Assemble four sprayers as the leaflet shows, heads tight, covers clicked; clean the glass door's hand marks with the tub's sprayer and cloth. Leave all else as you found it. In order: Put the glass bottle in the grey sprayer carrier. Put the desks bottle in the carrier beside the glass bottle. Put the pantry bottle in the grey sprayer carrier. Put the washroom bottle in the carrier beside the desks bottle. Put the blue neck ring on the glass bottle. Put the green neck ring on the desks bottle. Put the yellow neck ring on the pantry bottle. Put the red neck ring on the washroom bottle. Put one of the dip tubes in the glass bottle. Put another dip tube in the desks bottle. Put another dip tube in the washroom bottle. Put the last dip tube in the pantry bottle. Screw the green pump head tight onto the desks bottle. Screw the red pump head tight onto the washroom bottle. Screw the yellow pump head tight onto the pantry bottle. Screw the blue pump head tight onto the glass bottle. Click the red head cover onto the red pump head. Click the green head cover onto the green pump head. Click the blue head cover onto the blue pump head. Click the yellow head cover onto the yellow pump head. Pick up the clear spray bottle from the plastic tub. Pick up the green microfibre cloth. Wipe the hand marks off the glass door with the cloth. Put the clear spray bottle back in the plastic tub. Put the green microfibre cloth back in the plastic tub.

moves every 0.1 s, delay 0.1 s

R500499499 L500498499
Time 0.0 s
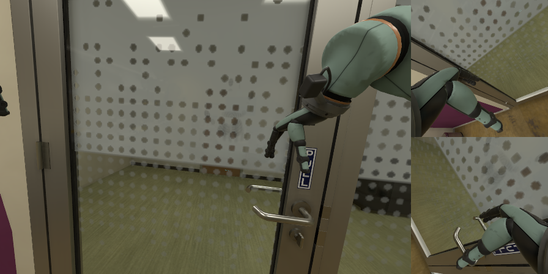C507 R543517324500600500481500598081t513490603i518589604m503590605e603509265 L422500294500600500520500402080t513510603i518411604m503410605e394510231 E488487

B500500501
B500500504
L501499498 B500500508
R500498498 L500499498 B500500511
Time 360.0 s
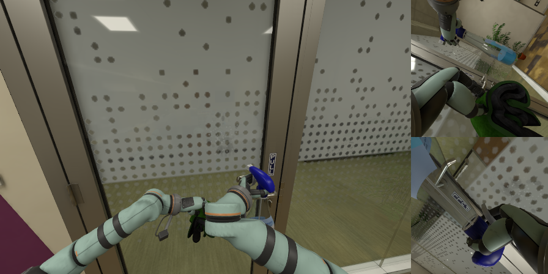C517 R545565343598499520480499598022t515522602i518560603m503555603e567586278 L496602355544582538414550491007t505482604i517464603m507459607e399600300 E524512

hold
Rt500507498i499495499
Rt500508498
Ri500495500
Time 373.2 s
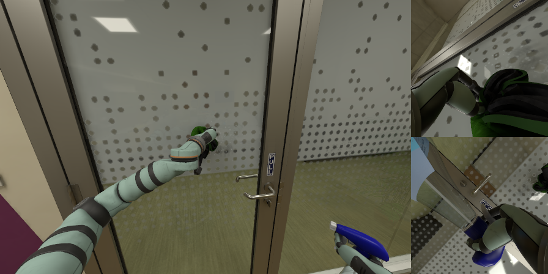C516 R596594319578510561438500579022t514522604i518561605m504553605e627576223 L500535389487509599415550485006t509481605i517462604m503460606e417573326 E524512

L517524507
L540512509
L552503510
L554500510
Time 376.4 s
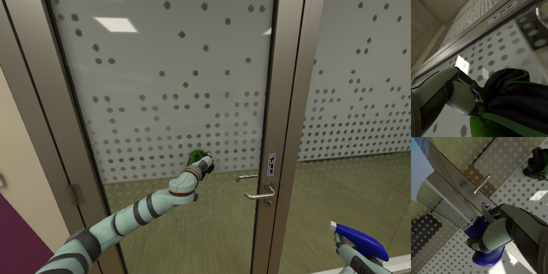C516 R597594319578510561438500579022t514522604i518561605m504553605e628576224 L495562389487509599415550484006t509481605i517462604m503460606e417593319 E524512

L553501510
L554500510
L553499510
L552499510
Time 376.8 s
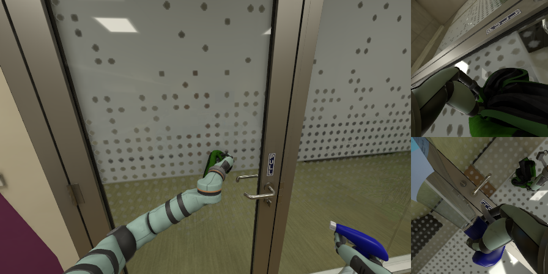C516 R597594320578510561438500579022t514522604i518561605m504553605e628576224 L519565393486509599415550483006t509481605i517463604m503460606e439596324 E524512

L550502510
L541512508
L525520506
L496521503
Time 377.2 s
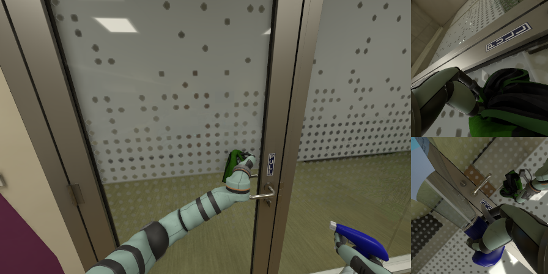C516 R596594320578510561438500579022t514522604i518561605m504553605e627576224 L541567395486509599415550483006t509481605i517463604m503460606e460594324 E524512

L469517500
L452509498
L444502496
L441499496
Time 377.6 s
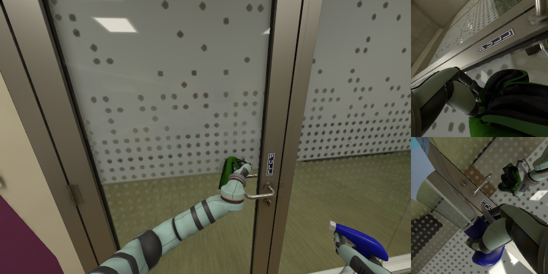C516 R596595319578510561438500579022t514522604i518561605m504553605e627576224 L532574394487509599415550484006t509480605i517462604m503460606e451600321 E524512

L443498497
L444498496
L444499496
L450498498
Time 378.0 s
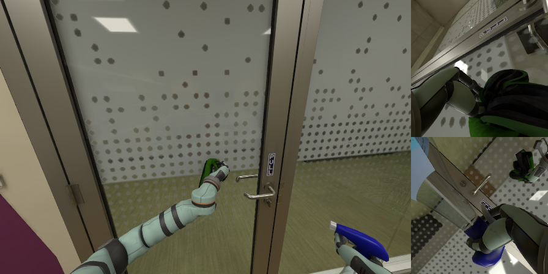C516 R596594319578510561438500579022t514522604i518561605m504553605e627576224 L509574390487509599415550484006t509480605i517462604m503460606e429603318 E524512

L460498499
L476499500
L491499502
hold
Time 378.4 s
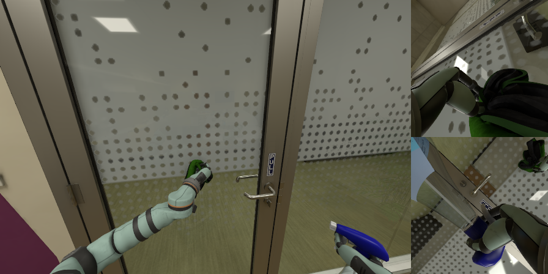C516 R597594319578510561438500579022t514522604i518561605m504553605e628576224 L493574389487509599415550484006t509480605i517462604m503460606e414602313 E524512

hold
hold
hold
hold
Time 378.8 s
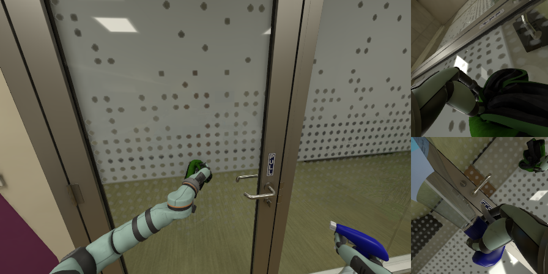C516 R596594319578510561438500579022t514522604i518561605m504553605e628576224 L493574389487509599415550484006t509480605i517462604m503460606e414602313 E524512

hold
hold
hold
hold
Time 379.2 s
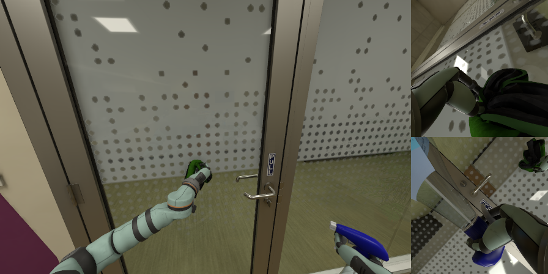C516 R596594319578510561438500579022t514522604i518561605m504553605e628576224 L493574389487509599415550484006t509480605i517462604m503460606e414602313 E524512

hold
hold
hold
hold
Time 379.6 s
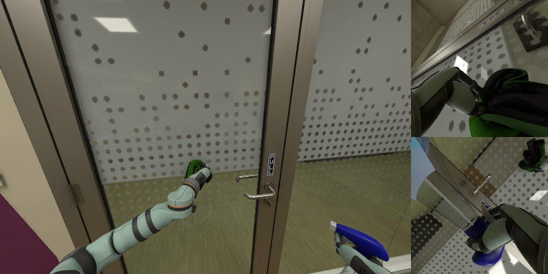C516 R596594319578510561438500579022t514522604i518561605m504553605e628576224 L493574389487509599415550484006t509480605i517462604m503460606e414602313 E524512

hold
hold
L498499498
L499499492
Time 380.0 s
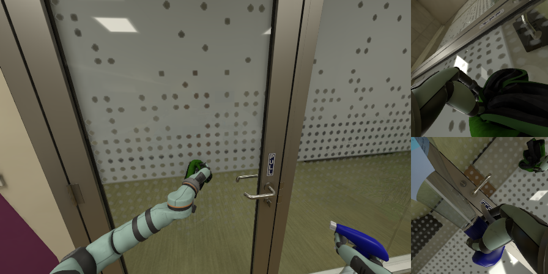C516 R597594319578510561438500579022t514522604i518561605m504553605e628576224 L493574389487509599415550484006t509480605i517462604m503460606e414602313 E524512

L501499484
L503499476499500500500e499504496
L510498472496501498500e505505499
L519499471491503494500
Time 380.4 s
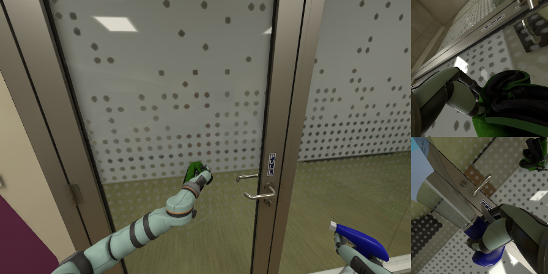C517 R597595319578510561438500579022t514522604i518561605m504553605e628576223 L493574383487509599415550484006t509480605i517462604m503460606e414603310 E524512

L527501475482506490500
L531504479475508486500
L526511481471509484500
L514518483468510483500e511508498
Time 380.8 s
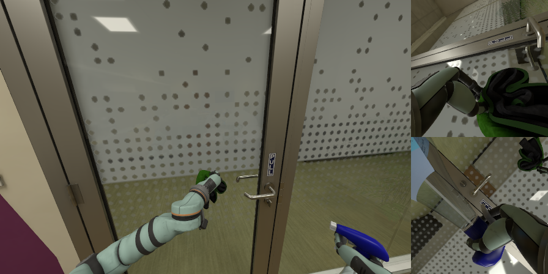C516 R596595319578510561438500579022t514522604i518561605m504553605e628576223 L505577371498536593421557476006t508480605i517462604m503460606e424608312 E524512

L497525483467510482500e489508490
L481531483469510482500
L471533485472509484500
L467532487475507486500
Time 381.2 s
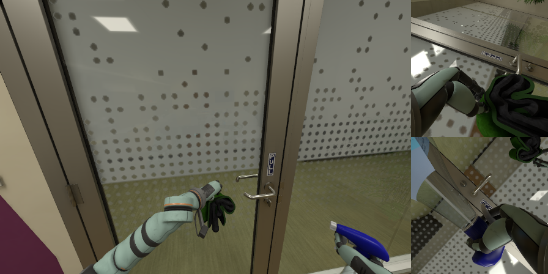C517 R596594319578510561438500579022t514522604i518561605m504553605e627576223 L506590362525572564432561458005t507480605i517463604m503460606e420612306 E524512

L473524490482505490500
L482515494489503494500
L491507497
hold
